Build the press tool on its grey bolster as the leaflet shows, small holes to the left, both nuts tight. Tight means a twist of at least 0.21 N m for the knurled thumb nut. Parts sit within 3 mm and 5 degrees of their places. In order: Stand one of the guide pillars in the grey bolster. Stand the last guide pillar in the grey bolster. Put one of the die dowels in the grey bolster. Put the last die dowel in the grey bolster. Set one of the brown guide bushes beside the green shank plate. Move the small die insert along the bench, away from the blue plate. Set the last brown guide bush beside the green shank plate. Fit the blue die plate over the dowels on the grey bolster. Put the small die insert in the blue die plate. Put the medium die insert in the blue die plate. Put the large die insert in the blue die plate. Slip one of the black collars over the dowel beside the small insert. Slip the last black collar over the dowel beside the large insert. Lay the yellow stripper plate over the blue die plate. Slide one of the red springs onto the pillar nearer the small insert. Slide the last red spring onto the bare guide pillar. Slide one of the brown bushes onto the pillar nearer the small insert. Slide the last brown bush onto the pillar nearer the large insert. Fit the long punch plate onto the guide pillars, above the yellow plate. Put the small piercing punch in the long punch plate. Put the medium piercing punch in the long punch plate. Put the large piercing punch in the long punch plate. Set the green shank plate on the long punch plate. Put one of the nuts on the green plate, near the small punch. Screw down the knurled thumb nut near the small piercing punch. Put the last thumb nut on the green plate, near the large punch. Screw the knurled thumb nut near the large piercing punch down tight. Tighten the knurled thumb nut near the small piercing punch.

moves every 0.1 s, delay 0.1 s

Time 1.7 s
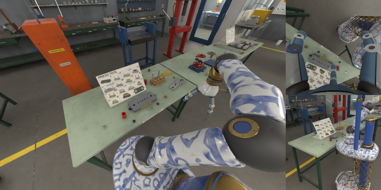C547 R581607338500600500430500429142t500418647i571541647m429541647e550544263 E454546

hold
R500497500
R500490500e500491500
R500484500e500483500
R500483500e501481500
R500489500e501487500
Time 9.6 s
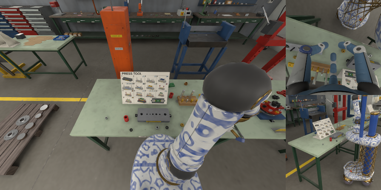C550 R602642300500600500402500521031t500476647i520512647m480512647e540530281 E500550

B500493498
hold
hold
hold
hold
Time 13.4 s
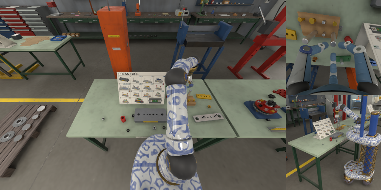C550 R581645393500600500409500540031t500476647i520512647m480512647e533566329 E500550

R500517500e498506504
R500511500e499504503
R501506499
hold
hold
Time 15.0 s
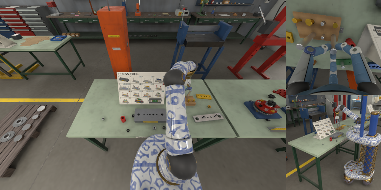C550 R581651392500600500409500540014t500485646i513507646m487507646e532568330 E500550

R487467494500501501500
R471476486e477479483
R458486480
R452493477500500500500
R451497476500501500500
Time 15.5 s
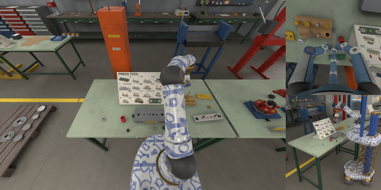C550 R571638387500600500409500541014t500485646i513507646m487507646e524557322 E500550

R451499476e469482472
R450499476499501500500
R450499476
R451498476
R451499477499501501500e480488471
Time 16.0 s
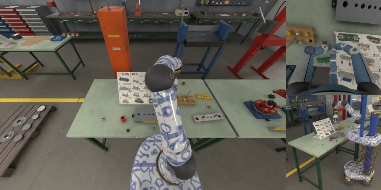C550 R545637375500600501410500543013t500485646i513507646m487507646e509547306 E500550

R451499477e481490471
R450499476e484491470
R452498476499501500500
R452498476
R452499477500501500500
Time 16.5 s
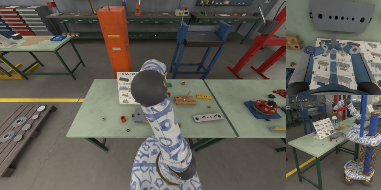C550 R519637362500600500410500544013t500485646i513507646m487507646e500541290 E500550

R451499477e489496475
R452500477e488499477
R454501478499501501500e489500480
R463506482
R478513489
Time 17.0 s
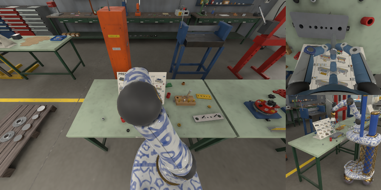C550 R493637350500600500411500545013t500485646i513507646m487507646e494539277 E500550

R491513496
R498506499
hold
hold
hold
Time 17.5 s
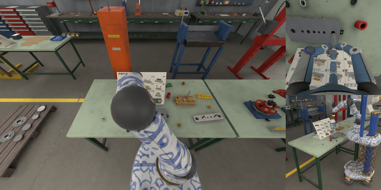C550 R487642347500600500411500546013t500485646i513507646m487507646e492540276 E500550

R501501500
R501504498500500499500
R501506498
R501506498500500499500
R501506499m526483480
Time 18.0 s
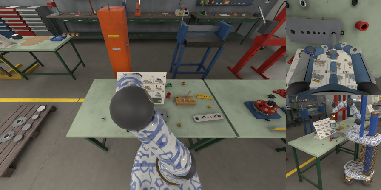C550 R487644347501600500411501546013t500485646i513507646m487507646e491541276 E500550

R500507500
R500510500
R500513500
R500513500
R500512500
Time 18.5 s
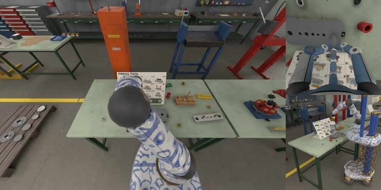C550 R487650347501600500411501546013t500485646i513507646m487507646e489543278 E500550

R501507499e494505501
Re496503499
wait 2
R500500501t500516491i480488487m521487486
Rt500506497i493496496m507495496
R500499500t500499500i501500500m499500500
